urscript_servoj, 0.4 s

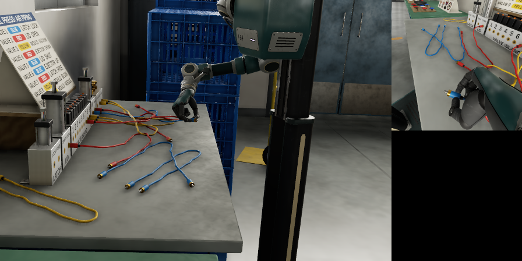R joints -54 22 40 112 93 -77 -51, 137 -306 39, -23 46 -86, 90 43 0, 2, tips 18 34 106, 18 57 108, 7 45 63, -10 42 57, -22 41 52. Torso joints 762. Base. Camera 758 1225 492, -37 -89 -28, -93 37 5
servoj([-0.9371, 0.3921, 0.7037, 1.9554, 1.6278, -1.3515, -0.8969])
rq_move(249)
set_thumb([0.018, 0.034, 0.106])
set_index([0.018, 0.057, 0.108])
set_middle([0.007, 0.045, 0.063])
set_ring([-0.010, 0.042, 0.057])
set_little([-0.022, 0.041, 0.052])
set_torso([0.762])
set_base([0.000, 0.000, 0.0000])

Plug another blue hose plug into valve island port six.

servoj([-0.9393, 0.3899, 0.7030, 1.9621, 1.6241, -1.3489, -0.8937])
rq_move(254)
set_thumb([0.018, 0.039, 0.104])
set_index([0.020, 0.052, 0.105])
set_middle([0.007, 0.044, 0.063])
set_ring([-0.010, 0.043, 0.056])
set_little([-0.021, 0.042, 0.051])
set_base([-0.002, 0.006, 0.0002])
